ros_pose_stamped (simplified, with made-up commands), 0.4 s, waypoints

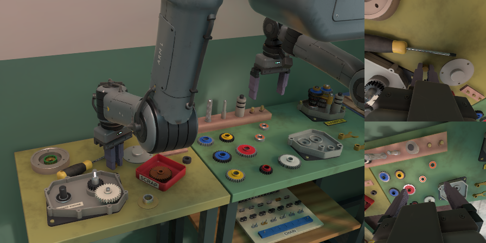R 429 -221 156, 0 0 -100, 0 -100 0, 94. L 420 273 15, 0 0 -100, 42 -91 0, 16. Base. Camera -480 511 682, 78 -38 -50, -41 -91 5
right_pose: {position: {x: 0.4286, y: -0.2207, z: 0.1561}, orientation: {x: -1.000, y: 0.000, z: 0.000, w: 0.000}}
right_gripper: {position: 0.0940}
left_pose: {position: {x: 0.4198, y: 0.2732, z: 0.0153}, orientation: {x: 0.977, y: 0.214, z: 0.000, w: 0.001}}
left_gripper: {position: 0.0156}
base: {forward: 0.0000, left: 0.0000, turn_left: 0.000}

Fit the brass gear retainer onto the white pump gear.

right_pose: {position: {x: 0.4284, y: -0.2206, z: 0.1563}, orientation: {x: -1.000, y: 0.000, z: 0.000, w: 0.000}}
left_pose: {position: {x: 0.4197, y: 0.2732, z: 0.0223}, orientation: {x: 0.977, y: 0.214, z: 0.000, w: 0.002}}
left_gripper: {position: 0.0003}
base: {forward: 0.0000, left: 0.0002, turn_left: 0.000}
